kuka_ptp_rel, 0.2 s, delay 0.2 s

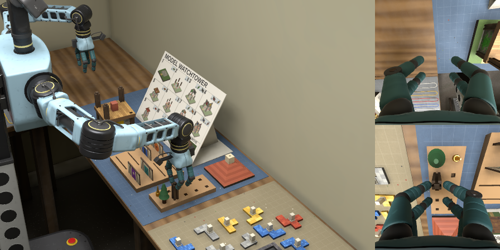R joints 99 80 -113 102 -91 75 105, 430 -419 83, 0 0 -100, -12 99 0, 20, tips 19 -18 131, 19 18 131, -19 18 131, -19 -18 131. L joints 120 91 -113 136 -86 95 -43, 329 318 190, 0 0 -100, 5 -100 0, 50, tips 19 33 131, 19 -33 131, -19 -33 131, -19 33 131. Torso joints 692. Base. Camera -178 -1845 1305, 34 77 -54, 91 -41 0

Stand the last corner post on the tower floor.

R: GRIP(0.0)
R: SET_thumb({thumb_x 0.0, thumb_y 10.7, thumb_z -5.8})
R: SET_index({index_x 0.0, index_y -18.1, index_z -8.7})
R: SET_middle({middle_x 0.0, middle_y -18.3, middle_z -9.0})
R: SET_ring({ring_x 0.0, ring_y 18.3, ring_z -9.0})
L: GRIP(50.0)
